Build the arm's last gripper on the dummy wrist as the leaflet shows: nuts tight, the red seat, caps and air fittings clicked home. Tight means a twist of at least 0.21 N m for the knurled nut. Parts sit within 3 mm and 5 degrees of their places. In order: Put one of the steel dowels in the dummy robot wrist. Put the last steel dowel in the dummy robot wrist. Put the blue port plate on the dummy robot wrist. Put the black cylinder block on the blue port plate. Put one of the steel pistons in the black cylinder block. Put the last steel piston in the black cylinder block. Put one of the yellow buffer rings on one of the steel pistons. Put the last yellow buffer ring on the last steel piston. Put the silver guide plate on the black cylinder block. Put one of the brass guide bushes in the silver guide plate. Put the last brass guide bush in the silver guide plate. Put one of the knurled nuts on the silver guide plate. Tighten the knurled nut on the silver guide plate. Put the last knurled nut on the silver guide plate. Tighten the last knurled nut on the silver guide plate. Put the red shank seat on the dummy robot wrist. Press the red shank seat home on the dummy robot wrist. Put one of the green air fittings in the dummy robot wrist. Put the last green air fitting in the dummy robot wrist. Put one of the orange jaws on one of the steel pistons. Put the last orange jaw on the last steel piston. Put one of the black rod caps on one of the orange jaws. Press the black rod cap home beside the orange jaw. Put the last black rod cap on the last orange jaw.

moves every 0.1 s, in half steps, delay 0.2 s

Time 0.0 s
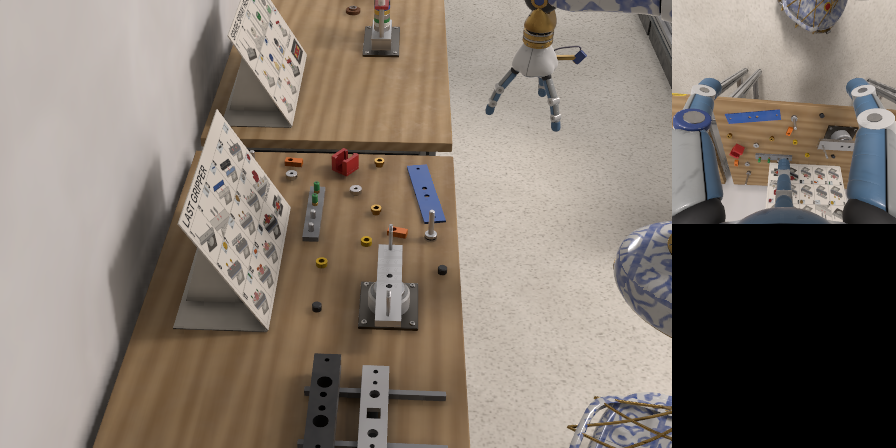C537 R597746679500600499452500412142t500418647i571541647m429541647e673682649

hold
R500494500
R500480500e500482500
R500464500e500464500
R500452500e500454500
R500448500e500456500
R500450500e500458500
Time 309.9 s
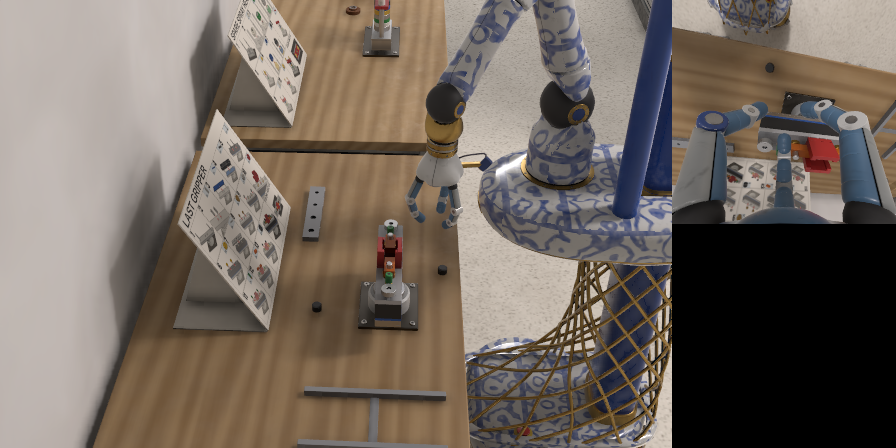C537 R549780632498600497458497409043t500470647i526515646m475515646e596665676

R513594514502520499500
R505584505
R501570502
R500552500500500500500
R500534500
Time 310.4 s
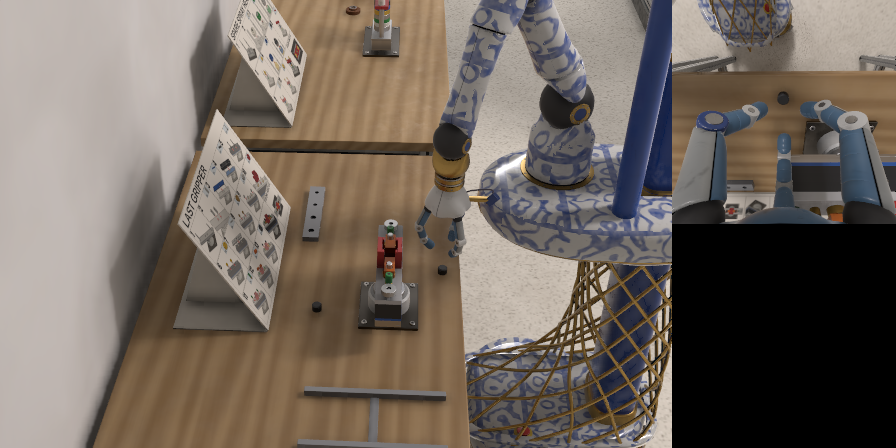C537 R554804638500600500444500417043t500470647i526515646m475515646e584670670

R500516500
hold
R500500500
hold
hold
R500512500t500505500i496498500m503498500
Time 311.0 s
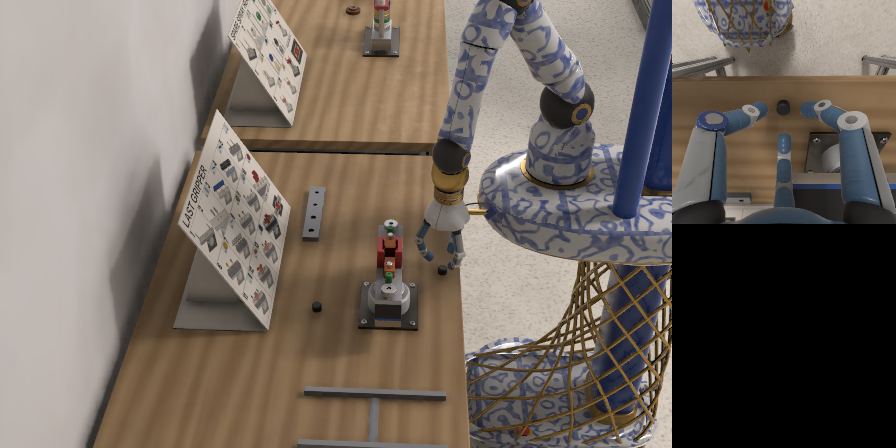C537 R554810638500600500444500417043t500470647i526515646m475515646e578675666

R500526502
R498532501t500505500i496498500m503498500
R499530504t500505500i496498500m504498500
R500522502500500502500t500505500i496498500m504498500
R500514502t500505500i496498500m504498500
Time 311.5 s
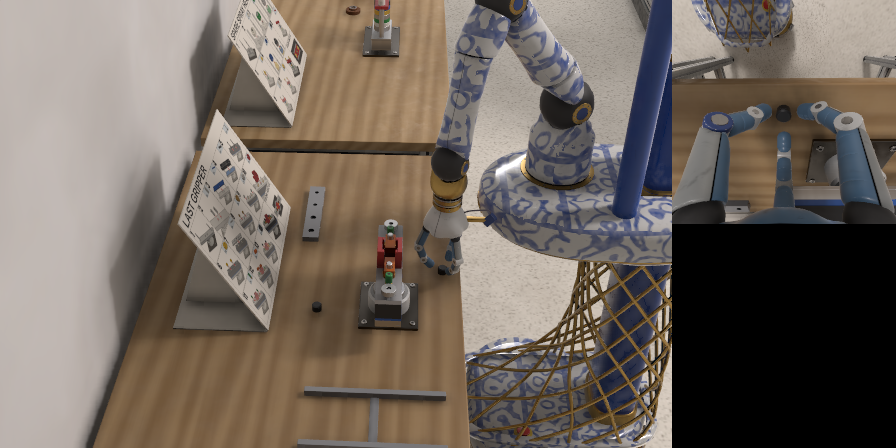C537 R554815638500600500444500417035t500475647i522513646m478513646e575677663

Rt500505500i496498500m504498500
Rt500505500i496497500m504498500
R500500500t500505500i496497500m504497500
Rt500505500i496497500m504497500
Rt500503500i496497500m504497500
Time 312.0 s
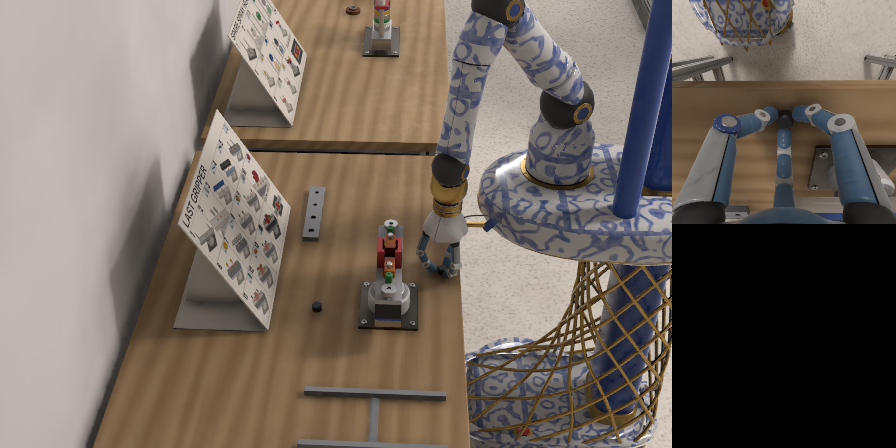C537 R553818639500600500444500417020t500484647i516510647m484510646e573679661

Rt500504497i495497497m505497497
Rt500511493i486492491m514492491
Rt500518489i478487484m522488485
R500496500t500518490i477487485m522487485
R500480500i478488486
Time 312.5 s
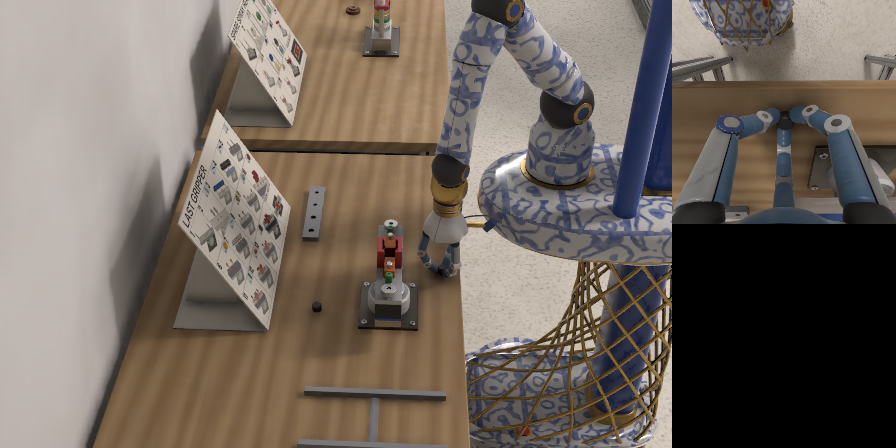C537 R553819639500600500444500417014t500487646i514508646m486508646e573679661

R500462500
R500444500
R500432500500502500500
R495418497500514500500
R487408493500524498500
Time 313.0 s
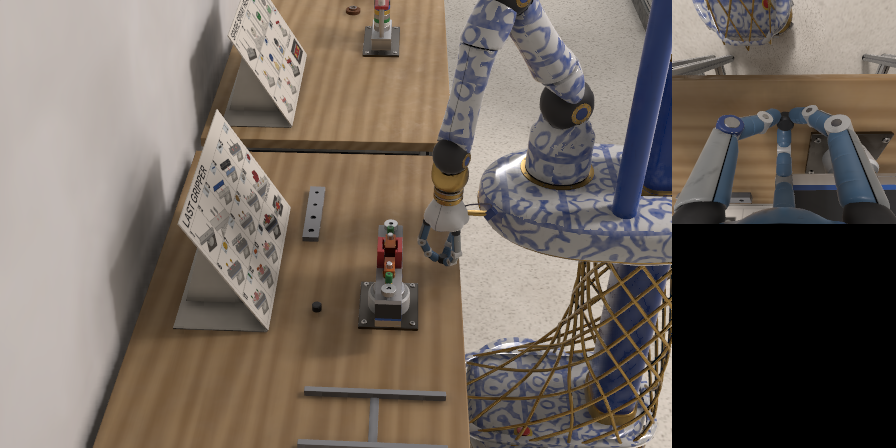C537 R553809639499600500444499417013t500487645i513508645m487508645e577675666

R471408484500530498500
R456416477500530498500
R440430466500530498500
R430442459500532500500
R424454458500530500500
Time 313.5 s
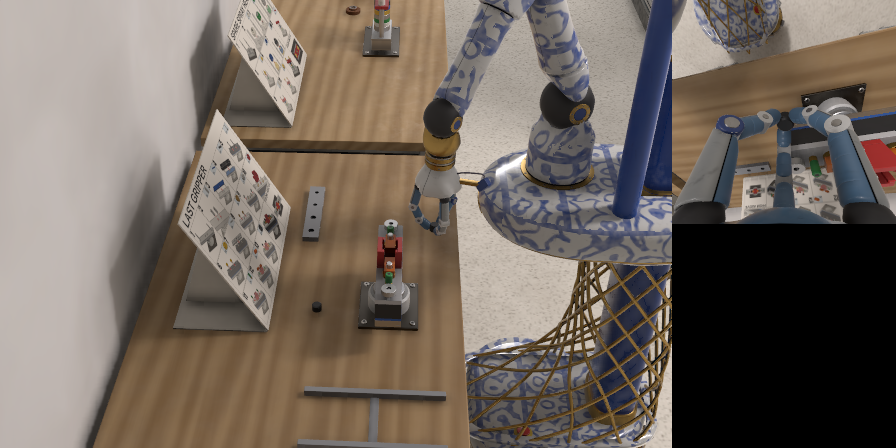C537 R548788636499600500429500430013t500487645i513508645m486508645e591667674

R426464458500528500500
R437474465500524500500
R450484471500518502500
R468498481500512502500
R484510492
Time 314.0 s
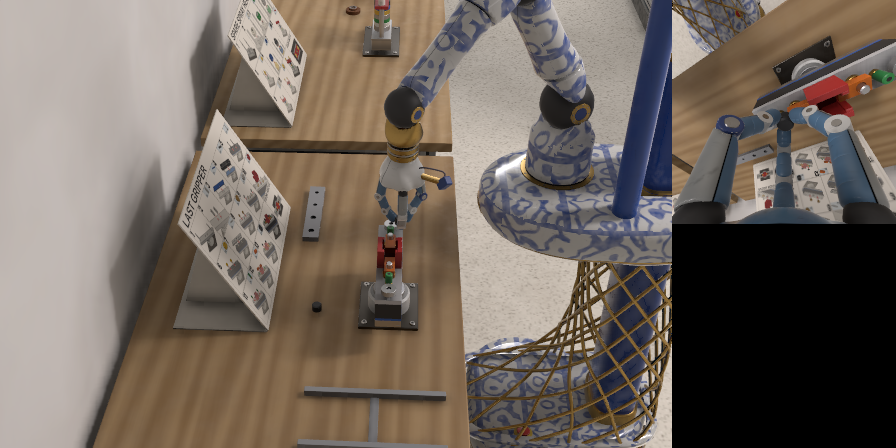C537 R528776624500600501412501452013t500487645i513508645m486508645e583671669

R493510496
hold
R500500500
hold
hold
R500502500498502500500
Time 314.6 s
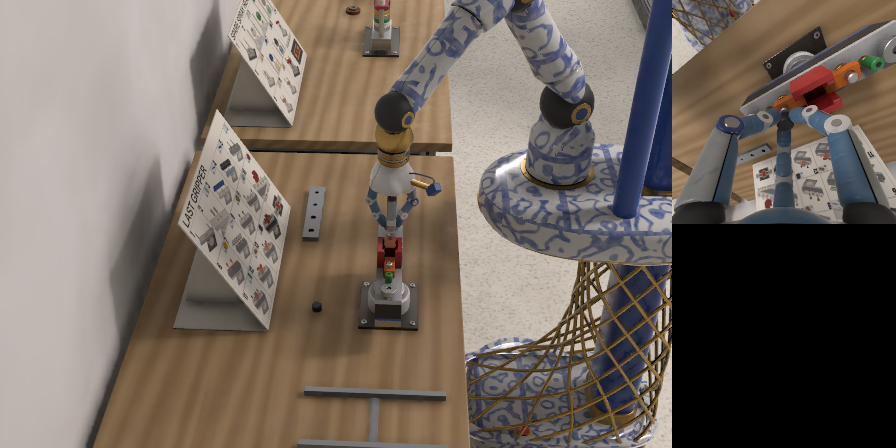C537 R525777622500600500411500455013t500487645i513508645m486508645e579673667

R500506502
R500510502
R500510500499500498500
R502510500
R501510502
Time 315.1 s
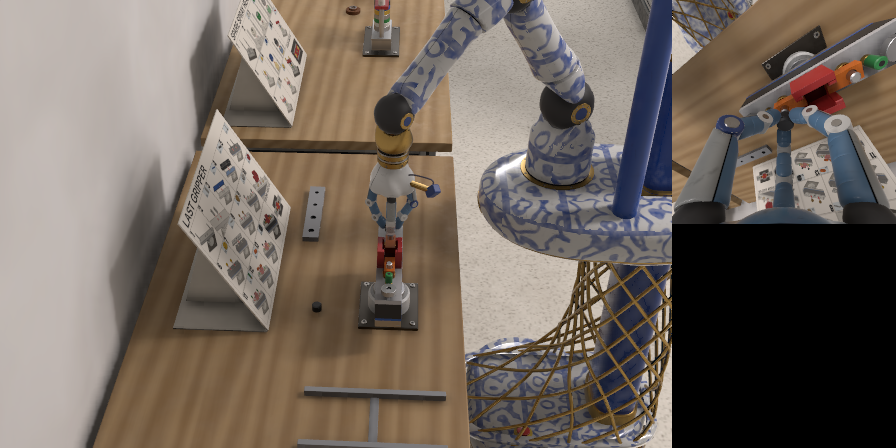C537 R525779623500600500410500456013t500487645i513508645m486508645e579674667

R500510502
R500510500
R500510500
R500510500
R500510500
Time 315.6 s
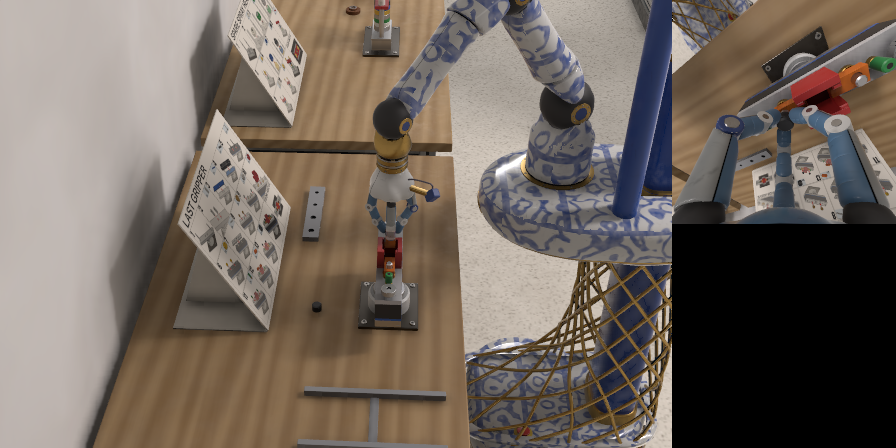C537 R525782623501600499410501456013t500487645i513508645m486508645e577675667

R500510500
R500508500
hold
R500500500
hold
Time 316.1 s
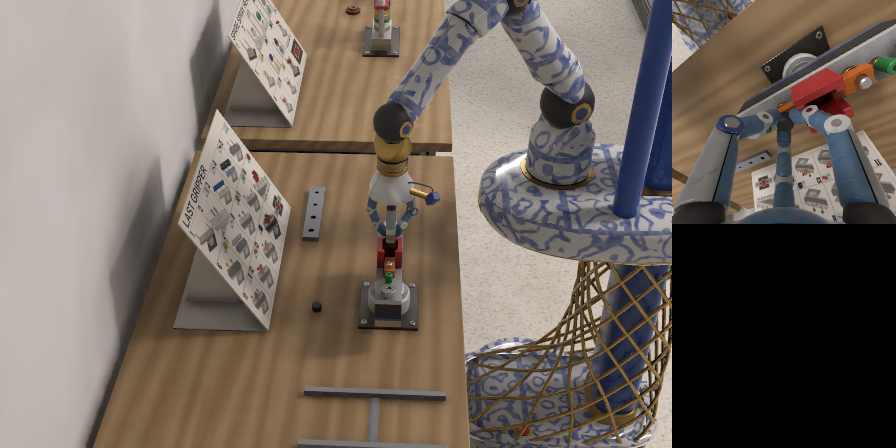C537 R525783623501600499410500456013t500487645i513508645m487508645e576675666

hold
Rt500517491i479487486m522489486
hold
hold
R500506500
R500510500
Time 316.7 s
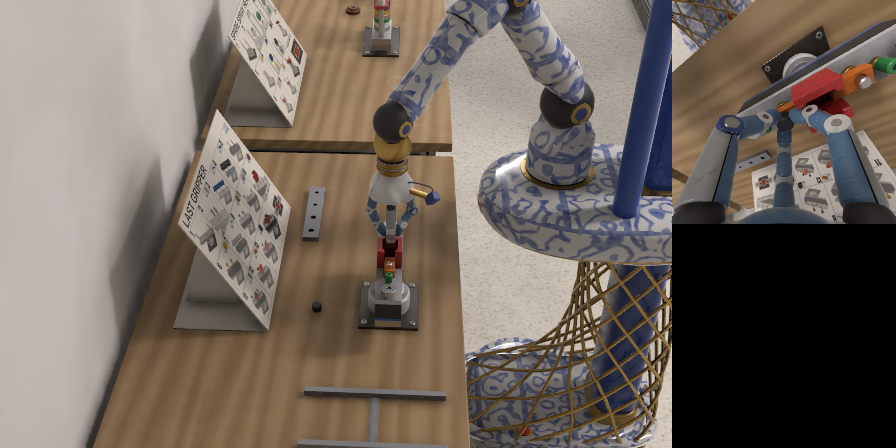C537 R525783623501600499410501456013t500487645i514507645m487508645e577675666

R500514500
R500518500
R500520500i478488486m520487487
R500522500
hold
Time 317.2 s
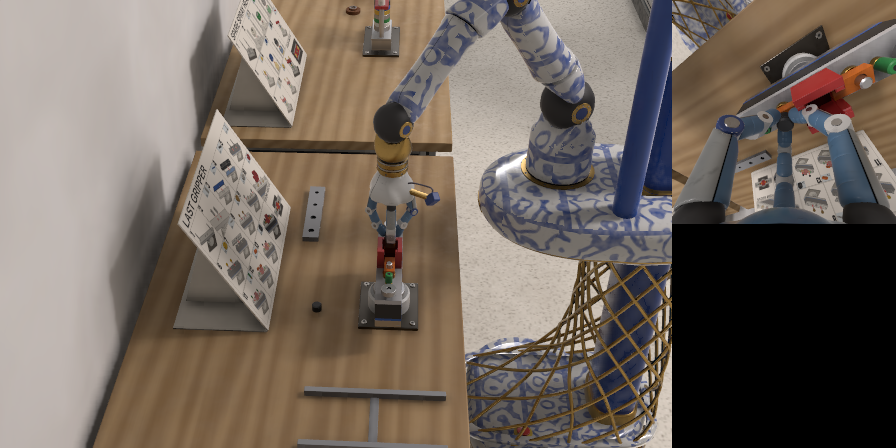C537 R525784623501600499410500456013t500487646i514507645m487508644e576675666

hold
R502516500
R502510500
R502506500
R500502500
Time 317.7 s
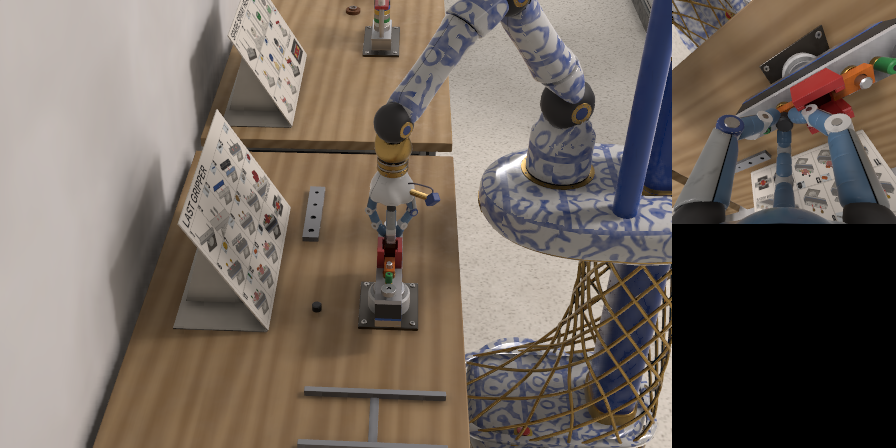C537 R525784623500600499410500456013t500487646i514506644m487508644e576675666

R500502500
hold
hold
R500500500
hold
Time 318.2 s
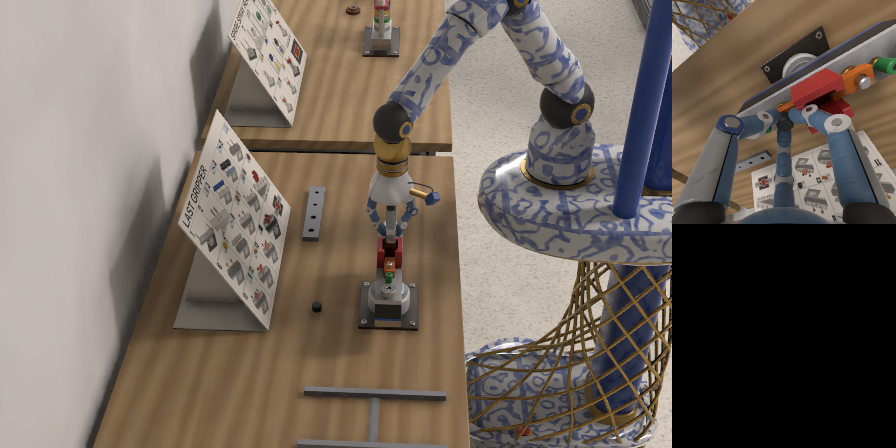C537 R525783623501600499410500456013t500487646i514507645m487508645e576675666

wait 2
R500500500
hold
Rm522488486
hold
Rt500513494i484491491m516491491
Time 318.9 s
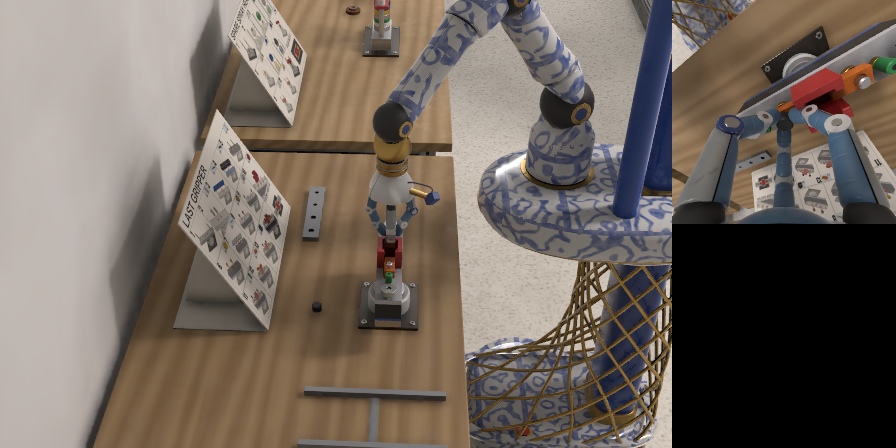C537 R525783623501600499410501456013t500487646i514507645m487508645e576675666

Rt500504498i495497498m505497498
Rt500499500i500501500m499500500
Rt500499500i501501500m499500500
Rt500498500m499500500
Rt500498500i501501500m498501500
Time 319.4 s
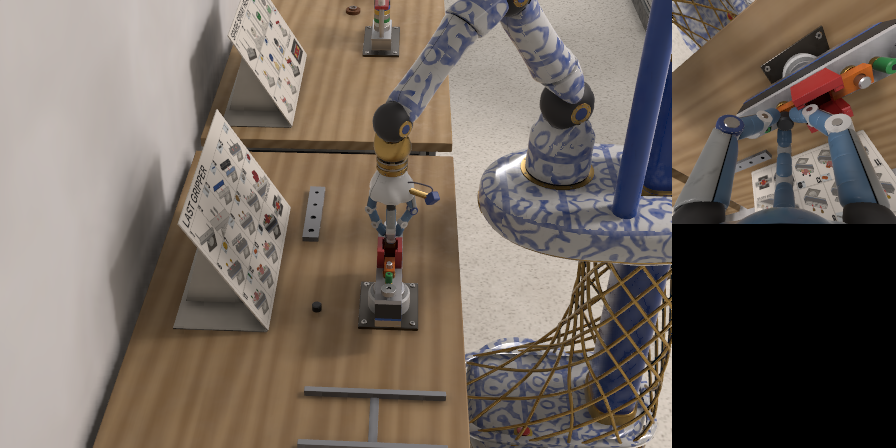C537 R525783623501600499410501456016t500486646i515508646m486509645e577675666

Rt500492500i506503500m494503500
Rt500491500i507505500m492504500
Ri505503501m495503501
Rm498501501
hold
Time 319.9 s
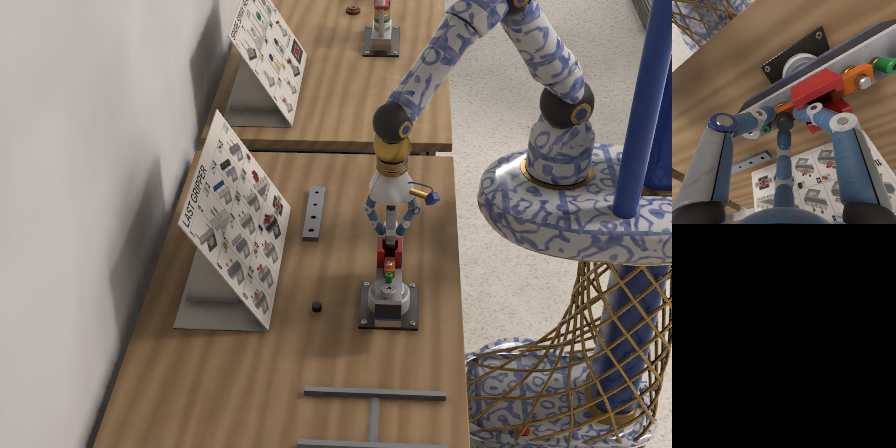C537 R525783623501600499410501456028t500478646i520511646m481511645e576675666

hold
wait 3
R500496500i500501500
R502490500
R502482500
R500476502
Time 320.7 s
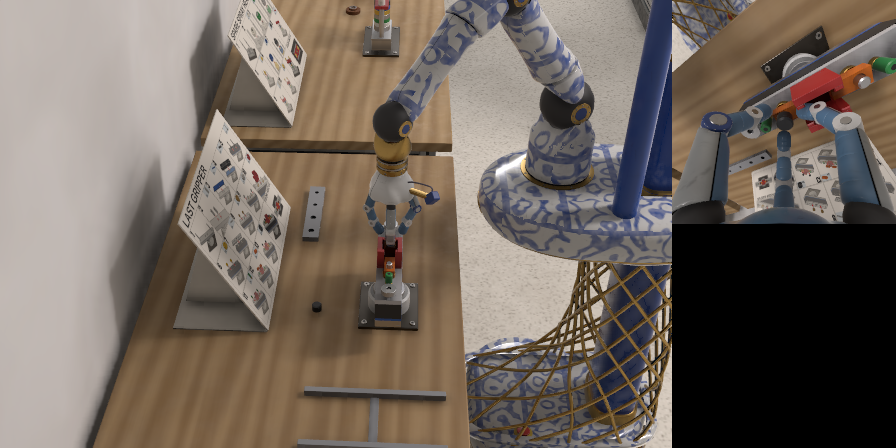C537 R525783623501600499410501456034t500475646i522512646m478512646e577675666

R498476508501500502500
R500480515
R501490519
R499498520
R498502516
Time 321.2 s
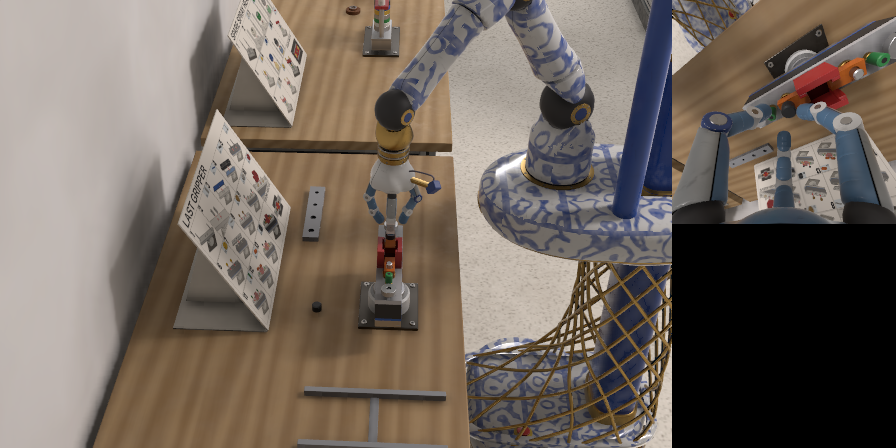C537 R525777625500600500410500456034t500475646i521513646m478512646e580673668

R501500513
hold
hold
hold
R500502500t500503500i498498500m503499500
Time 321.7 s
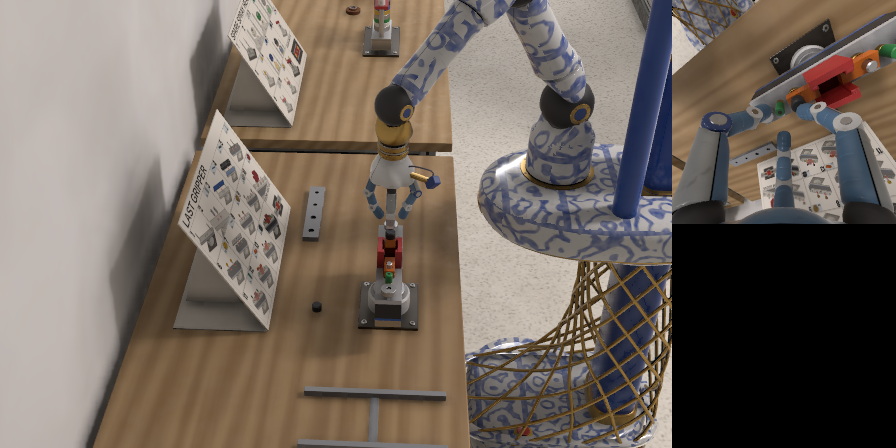C537 R525777628500600500410500456034t500475646i521513646m478512646e581672670

R500506500t500502500i497498499m503498499
R500510500t500508498i490494496m510494496
R500514500t500501500i500499500m500499500
R500516500t500506498i493496497m508496497
R500516500t500498501i503501502m497502502
R500516502t500503499i498499500m504498499
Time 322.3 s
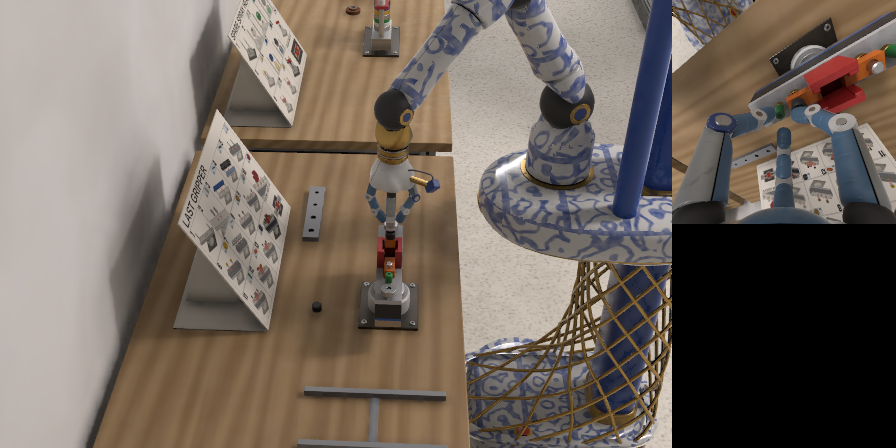C537 R525780628500600500410500456021t500480645i515509644m484509645e580673669

R500516502t500508497i493496498m510494495
R501516502t500498501i508505506m497502502
R501512502i512507508
R501500502i517510510
R500494502i518511510m496502501
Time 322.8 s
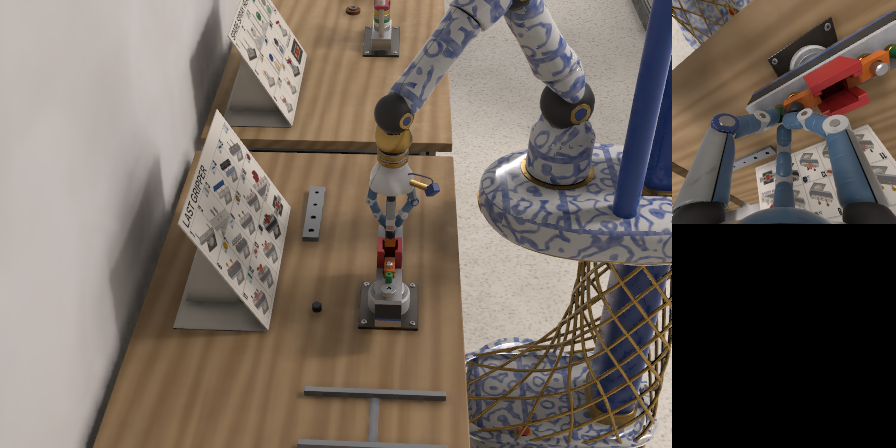C537 R525781628500600499410499456010t500483645i507504640m488507644e579673669

R500488500i517511508
R500486498i517511507
R501492496i515509505
hold
R500500500i504502500
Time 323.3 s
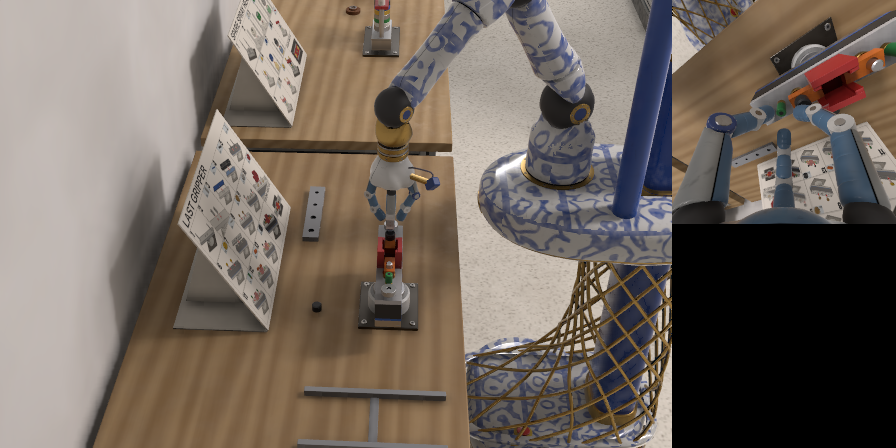C537 R525778628500600499410500456029t500479646i521513649m482511647e580672670

Ri498499499
Ri492495497
Ri491495497
Ri493496497
hold
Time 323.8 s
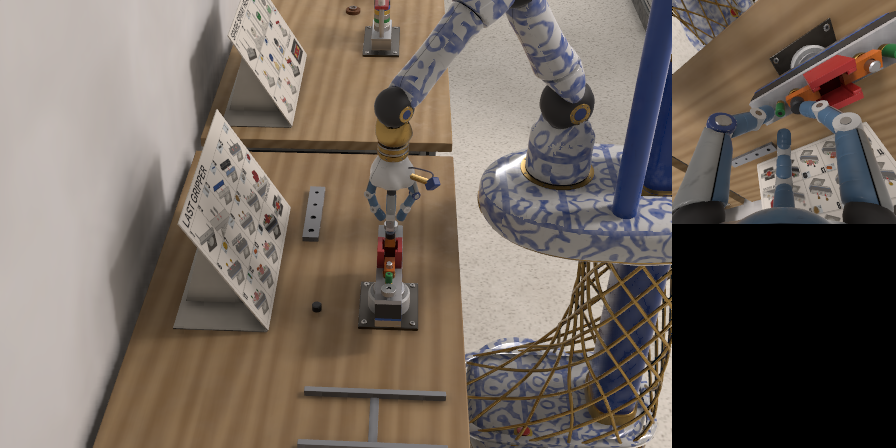C537 R525778628500600500410500456030t500479646i524514649m482511647e580672670

hold
R500506500
R500512500
R500518500
R500522500
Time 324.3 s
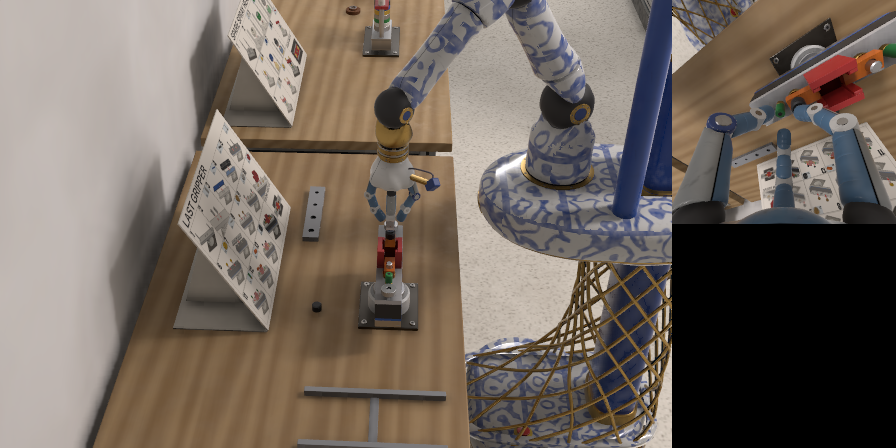C537 R525779628500600500410500456026t500479646i518511646m482511647e580672670

R500526502i502501502
R501528504i504502504
Ri506503506
R500522506i507504508
R500510506i509505509
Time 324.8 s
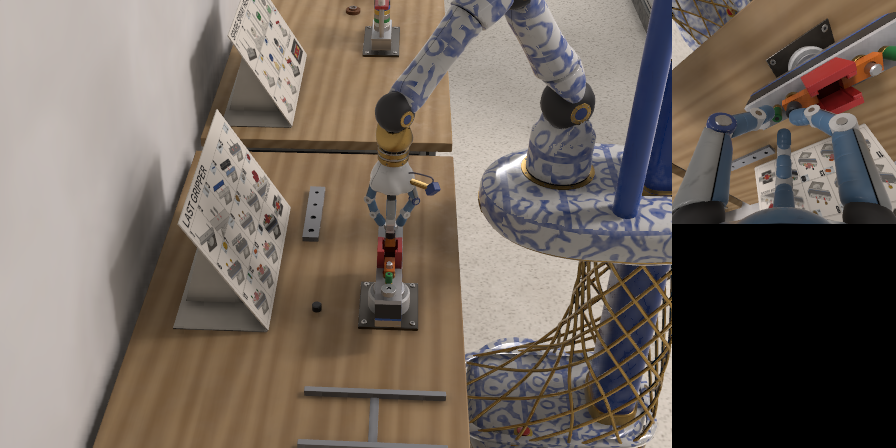C537 R525781627499600498410498456022t500479646i513508641m482511647e579673669

R500500506i510506509
R500494506i511507508
R501490504i511507507
R500494500
hold
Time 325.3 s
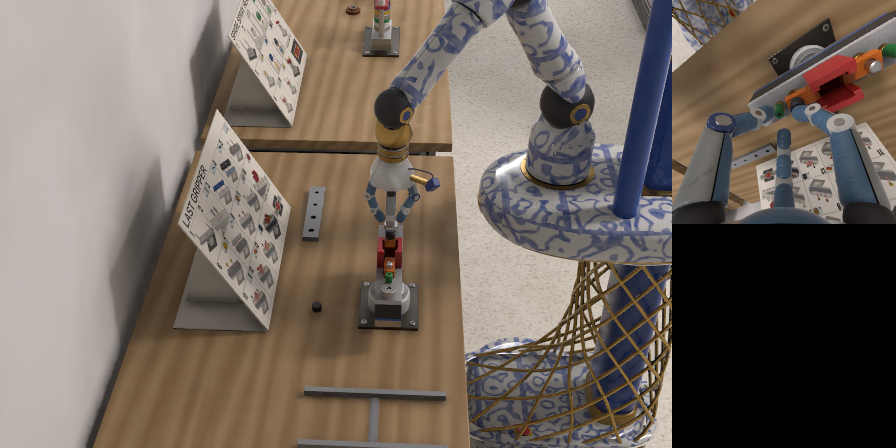C537 R525779628500600499410499456026t500479646i518511648m482511647e580672670

R500502500i504502501
Ri503502500
Ri502501499
Ri501501499
Ri500500498
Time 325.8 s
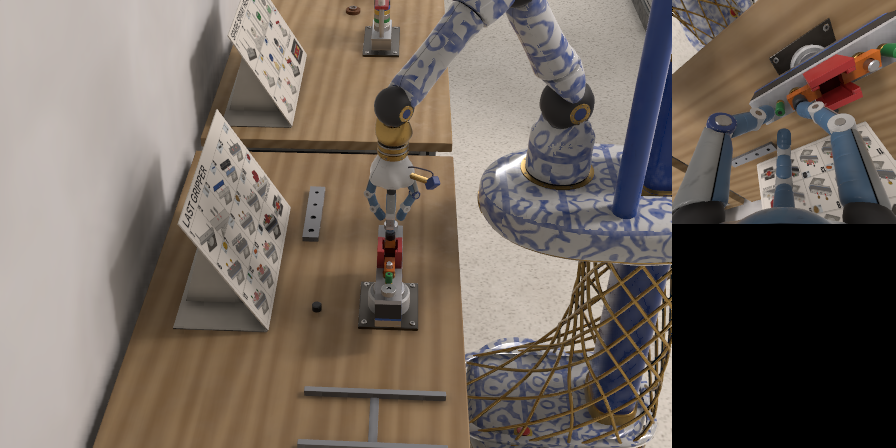C537 R525778628500600499410500456029t500479646i522513650m482511647e580672670

Rt500499500m499500500
R501496496i499499498
R500494492i498498499
R500496485i497498499
R499500479
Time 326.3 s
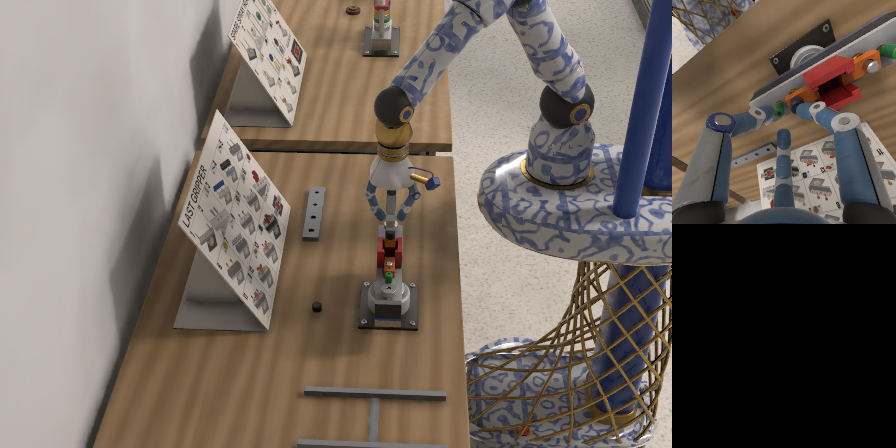C537 R525778627500600500410500456029t500478646i521512647m481511647e580672670

R499508479
R500516484
R500520492
R500518498
R500514500
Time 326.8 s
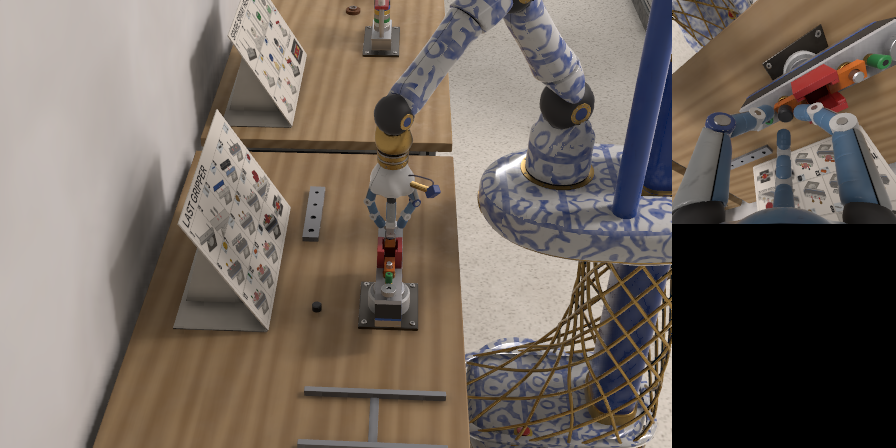C537 R524780623500600500410500456028t500478646i519511647m481511647e579674667

R500510500
hold
hold
hold
R500500500t500505500i495498500m504498500
hold
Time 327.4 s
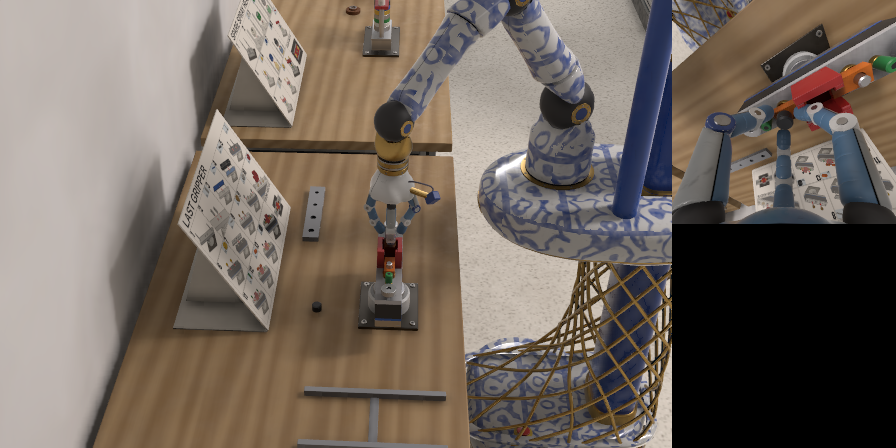C537 R525782623500600500410500456028t500478646i519511647m481511647e577675666

Rt500505500i495497500m504498500
Rt500505500i495497500m505498500
Rt500505500i495497500m505498500
Rt500501500i498499499m502499499
Rt500507496i489493493m510494494
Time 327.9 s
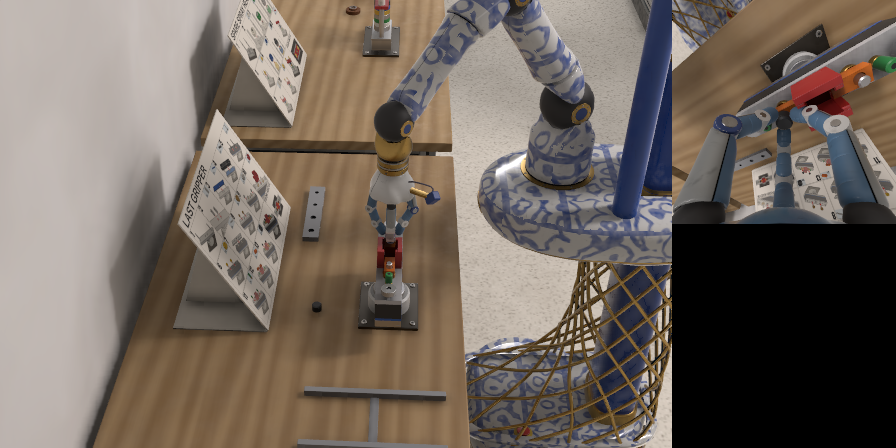C537 R524783623500600500410500456017t500484647i514508647m485509647e577675666

Rt500514492i480489487m519489488
Rt500519489i476486483m524486484
Rt500518490m523487484
hold
hold
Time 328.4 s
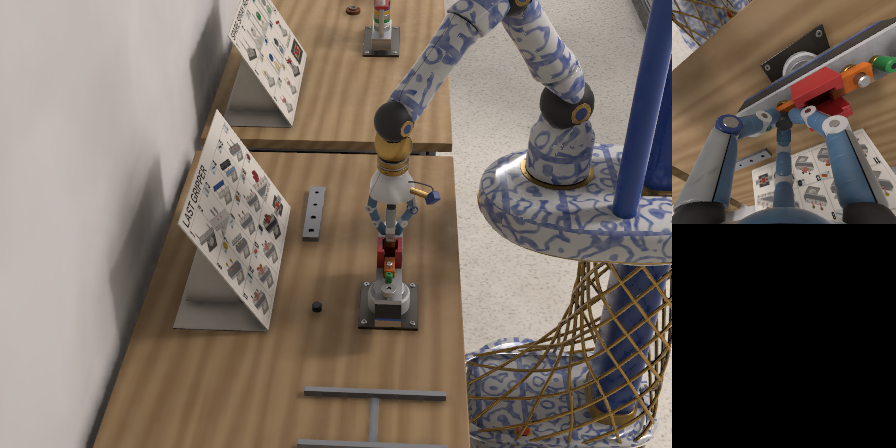C537 R524783623500600500410500456013t500486646i512507646m487507646e577675666

R500498500m522487485
R500494500
R500490500
R500490500
R500490500
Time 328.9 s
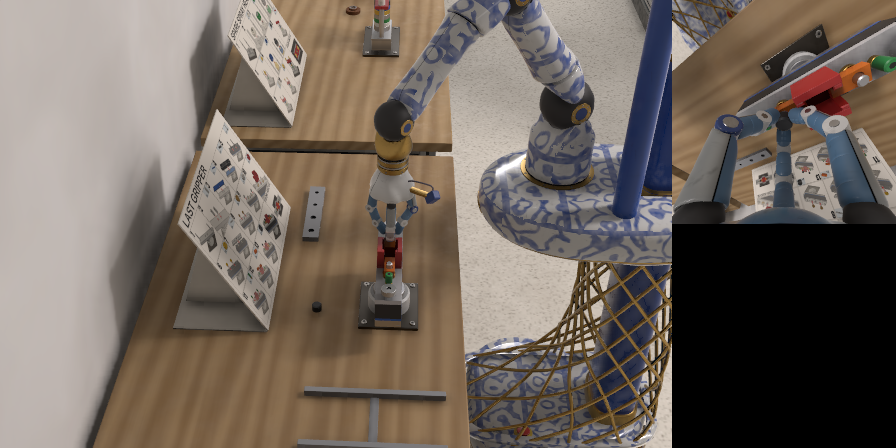C537 R524782623500600500410500456013t500486646i512507646m487507646e577675666

R500490500
R502490500
R501490502
R500490502
R500490500
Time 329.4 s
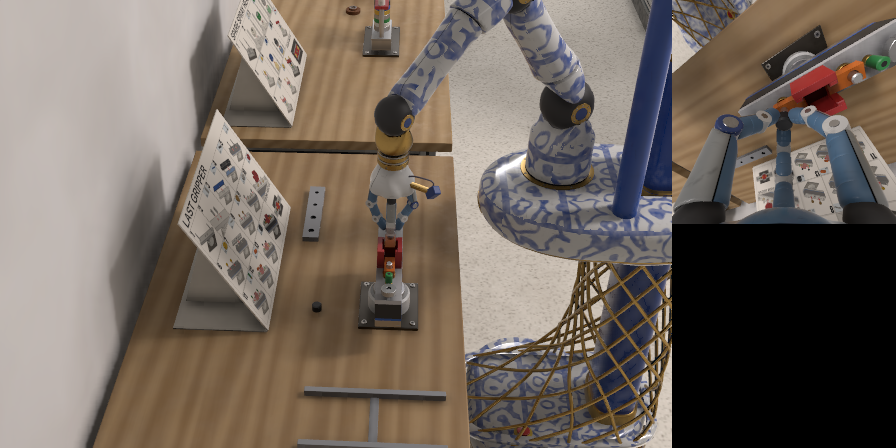C537 R525779623500600500410500456013t500486646i512507646m487507646e578674667

R500492500
hold
hold
hold
R500502498500498500500
R500506498
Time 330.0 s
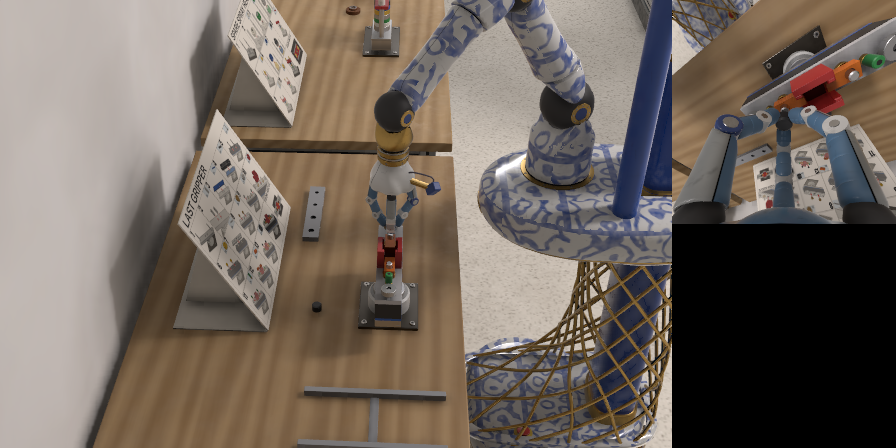C537 R524777623500600500410500456013t500486646i512507646m487507646e579673667

R499510498498500500500
R498510500
R500510500
R500510500
R500510500
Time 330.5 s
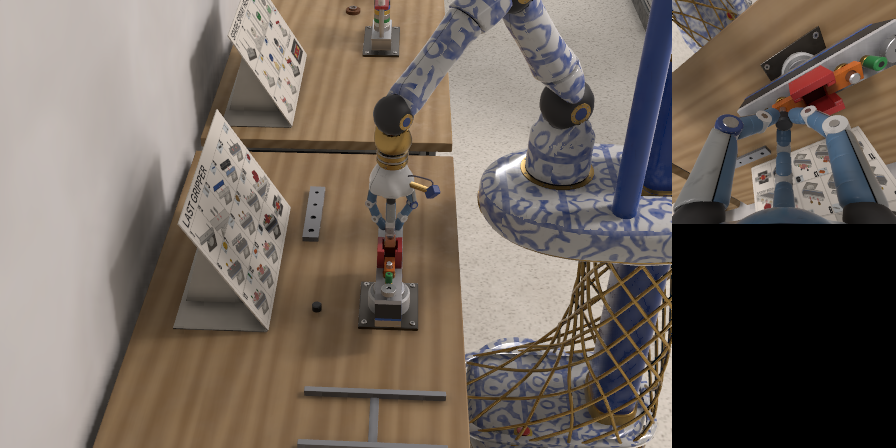C537 R524779622500600499410500456013t500486646i512507646m487507646e578674667

R500510500
R500510500
R500510500
R500508500t500515492i481489488m519490488
R500508500t500512493i484490490m516492490
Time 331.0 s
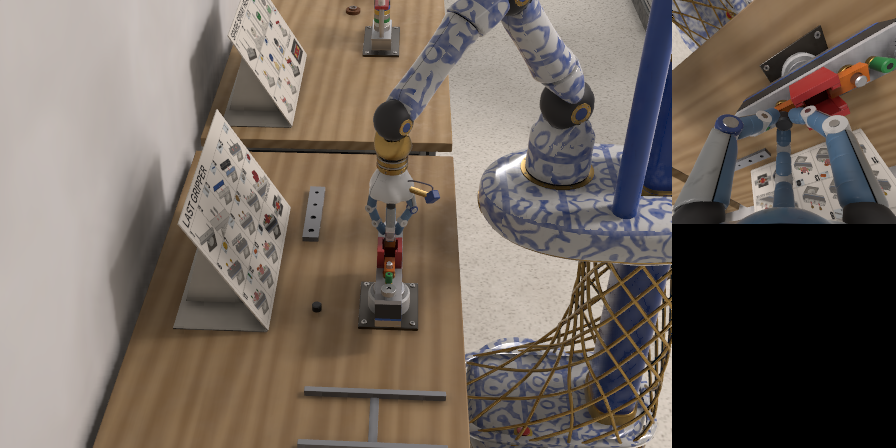C537 R524782622500600499410500456013t500486646i512507646m487507646e577675667

R500508500t500512494m516492491
Rt500514493i482489489m518490490
R500500500t500516491i479488486m521488487
Rt500518490i478487485m522488485
hold
hold
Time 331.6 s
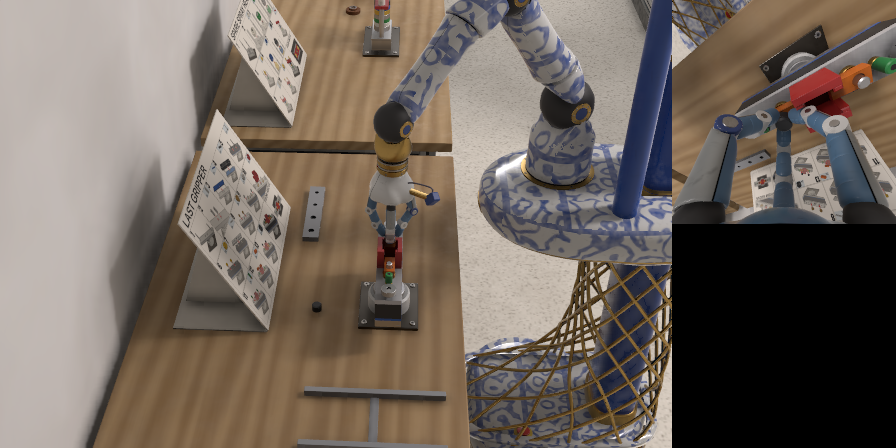C537 R524783622500600499410500456013t500486646i512507646m487507646e577675666

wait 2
Rt500516492i480488487m520489488
Rt500507496i491494495m510495495
Rt500499500i500500501m500500501
Ri501500500m499500500
Rt500499500i501501500m499501500
Rt500498500i502501499m499501499
Rm499501499
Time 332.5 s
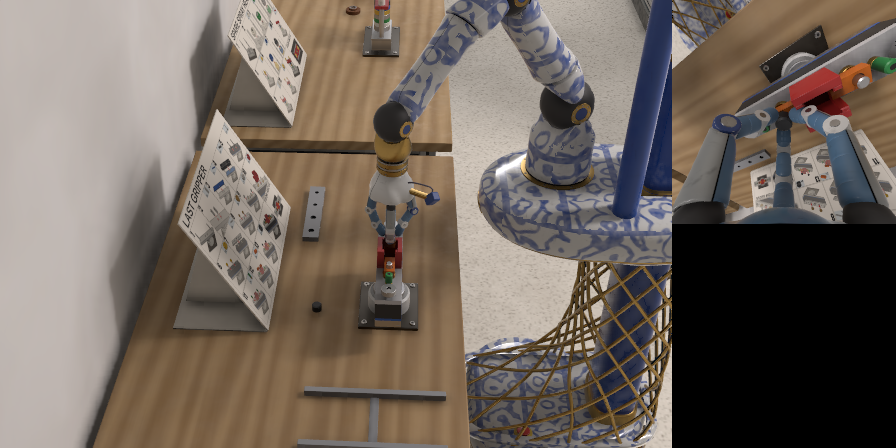C537 R524783622500600499410500456016t500484646i514508647m485508647e577675666

hold
Ri501501500
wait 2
R500496500
R500492500
R500492500i501501501m500500501
R500492500t500499500i502501501m499501501
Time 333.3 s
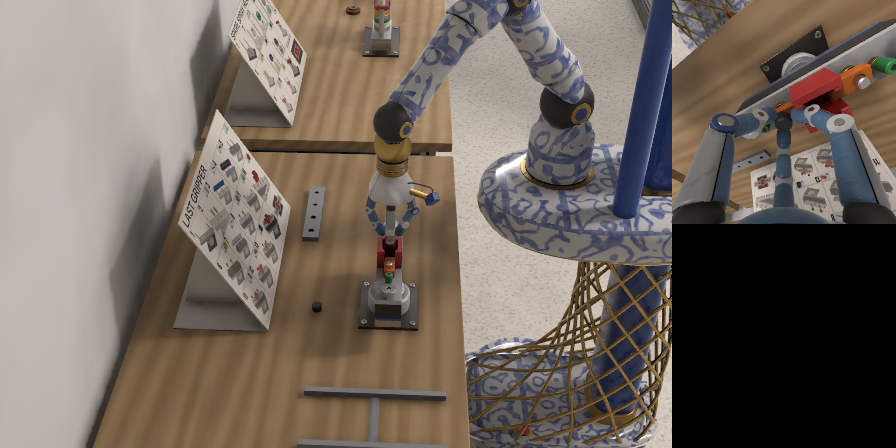C537 R524783622500600499410500456020t500482646i515509646m484509645e577675666

Rt500498501
hold
hold
Rt500504500i497498500m503499500
Rt500505500i496497500m504498500
Rt500506500i496497500
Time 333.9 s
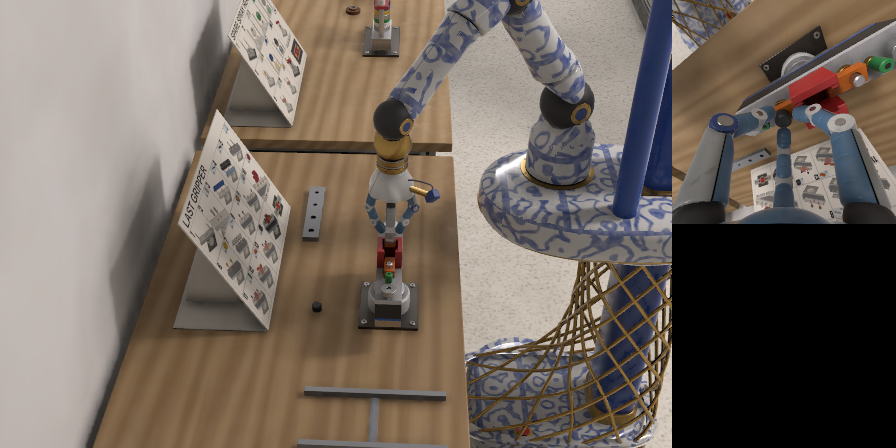C537 R524782622500600499410500456023t500480647i517510647m483510646e577675667

Rt500501500i496497500m501499500
Rt500503499i497499499m502498499
Rt500510495i489494494m512493494
Rt500517491i481489487m520488488
Rt500520489i477487484m524486484
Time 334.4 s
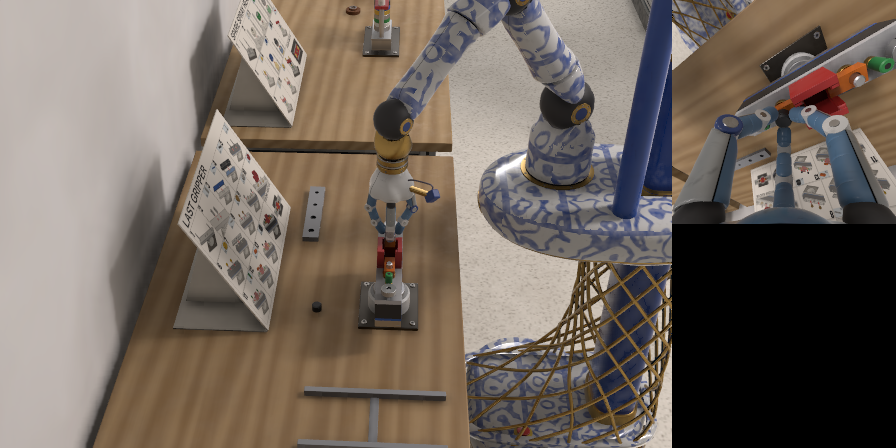C537 R524782622500600499410500456017t500484647i513508647m485509647e577675667

R500498502
Ri479487485
hold
hold
hold
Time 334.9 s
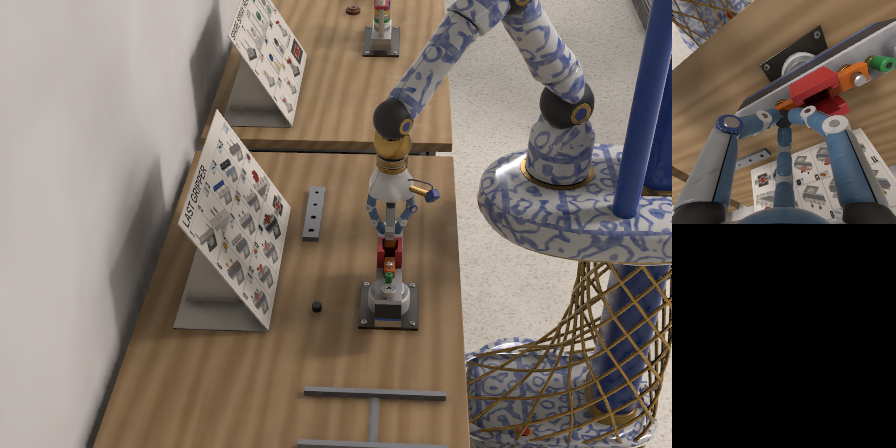C537 R524782622500600499410500456013t500486646i512507646m487509646e577675667

R500496500
R500494500
R500494500
R500494500
hold
Ri478488486m522485484
